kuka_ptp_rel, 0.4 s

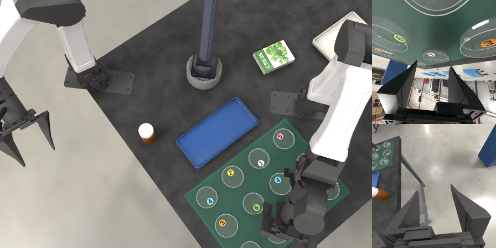R joints -51 -7 134 53 36 89, 324 -365 125, 62 52 -59, 64 -77 -1, 75. L joints 9 -2 134 7 89 -2, 412 240 31, 63 -13 -76, 20 98 0, 75. Camera 472 20 974, -30 -5 -95, -14 99 -1

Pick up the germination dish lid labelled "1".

L: PTP_REL {A1 0.00, A2 1.75, A3 2.48, A4 -4.12, A5 0.01, A6 -0.31}
